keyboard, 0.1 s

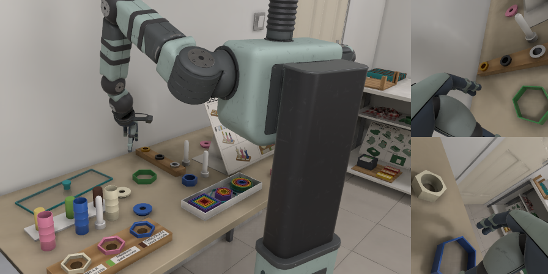R 487 623 1641, -1 100 0, 21 0 98, 77, tips 12 -5 104, 20 84 106, 5 84 105, -9 34 55. L -219 534 1228, 1 100 0, 1 0 -100, 81, tips 12 9 104, 20 -87 105, 5 -88 105, -8 -34 55. Base. Camera 681, 2 38 93, 100 -5 0

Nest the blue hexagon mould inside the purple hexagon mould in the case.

R> d3 f6 s3 x1
